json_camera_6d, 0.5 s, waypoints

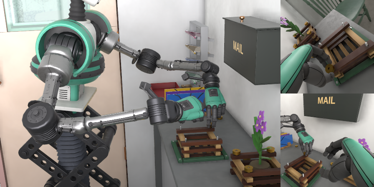R 156 73 1202, 15 47 87, 84 -52 13, 32, tips 15 23 125, 24 71 126, 6 70 125, -10 40 66, -22 39 59. L 275 115 1465, 4 95 30, 0 -30 96, 20, tips 15 -29 124, 24 -65 125, 7 -64 125, -9 -41 57, -22 -41 52. Base. Camera 641, -4 -96 -29
{"right": {"position": [0.156, 0.073, 1.202], "rotation": [-0.518, -0.713, 0.473, 0.842, -0.524, 0.131], "gripper": 0.032, "thumb": [0.015, 0.023, 0.125], "index": [0.024, 0.071, 0.126], "middle": [0.006, 0.070, 0.125], "ring": [-0.010, 0.040, 0.066], "little": [-0.022, 0.039, 0.059]}, "left": {"position": [0.275, 0.115, 1.465], "rotation": [-0.999, 0.041, 0.014, 0.001, -0.295, 0.955], "gripper": 0.020, "thumb": [0.015, -0.029, 0.124], "index": [0.024, -0.065, 0.125], "middle": [0.007, -0.064, 0.125], "ring": [-0.009, -0.041, 0.057], "little": [-0.022, -0.041, 0.052]}, "base": [0.000, 0.000, 0.000]}

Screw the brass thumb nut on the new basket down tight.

{"right": {"position": [0.156, 0.073, 1.202], "rotation": [-0.518, -0.713, 0.473, 0.841, -0.524, 0.131], "gripper": 0.033, "thumb": [0.015, 0.023, 0.125], "index": [0.024, 0.071, 0.126], "middle": [0.006, 0.070, 0.125], "ring": [-0.010, 0.040, 0.065], "little": [-0.021, 0.039, 0.059]}, "left": {"position": [0.273, 0.116, 1.464], "rotation": [-0.656, 0.249, -0.712, -0.754, -0.168, 0.636], "gripper": 0.026, "thumb": [0.015, -0.027, 0.124], "index": [0.024, -0.068, 0.125], "middle": [0.007, -0.067, 0.125], "ring": [-0.010, -0.041, 0.058], "little": [-0.021, -0.041, 0.052]}, "base": [0.000, 0.000, 0.000]}
